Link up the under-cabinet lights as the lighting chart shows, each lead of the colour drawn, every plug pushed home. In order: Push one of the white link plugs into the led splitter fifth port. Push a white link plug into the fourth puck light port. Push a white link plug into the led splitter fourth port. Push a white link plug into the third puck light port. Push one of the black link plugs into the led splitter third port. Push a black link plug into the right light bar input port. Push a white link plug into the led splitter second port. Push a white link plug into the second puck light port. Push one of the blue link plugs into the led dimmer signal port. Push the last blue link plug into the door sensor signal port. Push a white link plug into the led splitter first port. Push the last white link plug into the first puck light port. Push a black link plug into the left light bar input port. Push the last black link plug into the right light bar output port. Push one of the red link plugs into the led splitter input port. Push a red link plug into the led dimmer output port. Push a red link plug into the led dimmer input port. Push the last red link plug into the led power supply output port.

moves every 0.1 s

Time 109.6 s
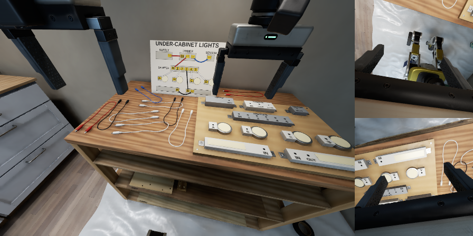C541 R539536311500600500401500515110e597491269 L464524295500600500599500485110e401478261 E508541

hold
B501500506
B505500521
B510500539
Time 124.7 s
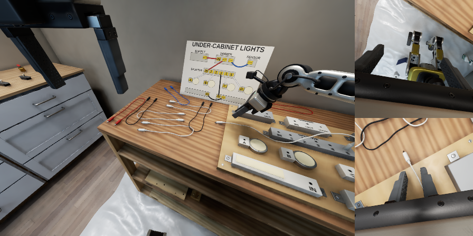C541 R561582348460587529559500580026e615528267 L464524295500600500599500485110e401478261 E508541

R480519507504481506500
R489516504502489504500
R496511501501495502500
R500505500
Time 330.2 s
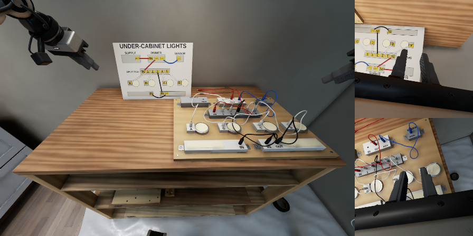C541 R618538336503581558600501494026e628522239 L421538365513582556403500523026e383514272 E508541

R500501500500500500500
hold
hold
hold
B500500503
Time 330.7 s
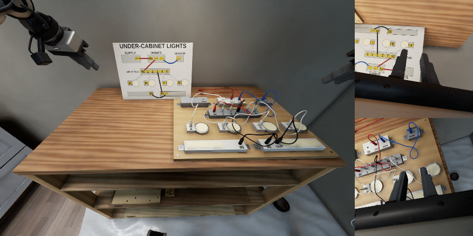C541 R618538336503581558600501494026e628522239 L421538365513582556403500523026e383514272 E508541

B500500509
B500500516
B500500522
L499500499 B500500527
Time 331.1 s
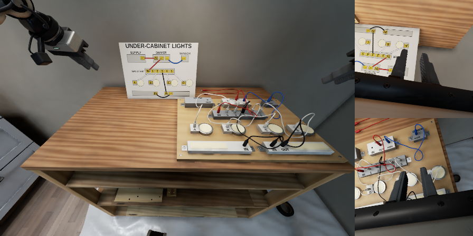C541 R618538336503581558600501494026e628522239 L421538365513582556403500523026e383514272 E508541

B500500533
R499499501 B500500539
B500500545
L499500500 B500500551
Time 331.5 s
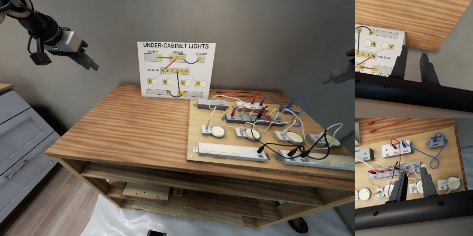C541 R618538336503582558600501494026e628522239 L421538365513582556403500523026e383514272 E508541

B500500556
B500500560
R499500500 B500500564
B500500568
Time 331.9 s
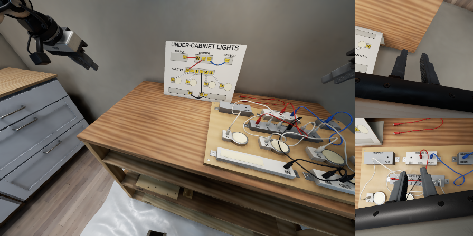C541 R618538336503582558600501494026e628522239 L420538365513582556403500523026e383514272 E508541

B500500572
L499501500 B500500576
B500500579
B500500581
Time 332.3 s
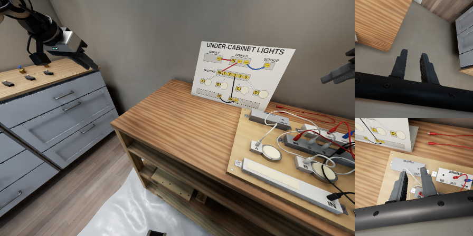C541 R617538336503582558600501494026e628522239 L420538365513582556403500523026e382514272 E508541

R500500500 B500500583
B500500584
B500500585
B500500586
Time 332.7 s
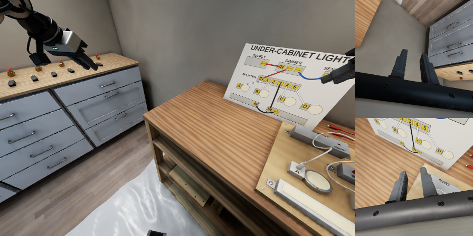C541 R617538336503582558600501494026e628522239 L420538365513582556403500523026e382514272 E508541

B500500587
B500500586
B500500585
R500500500 B500500584
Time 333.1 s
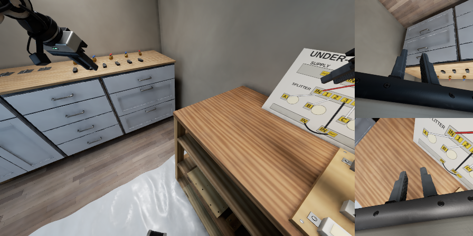C541 R618538336503582558600501494026e628522239 L420538365513582556403500523026e382514272 E508541

B500500583
B500500580
B500500577
B500500574
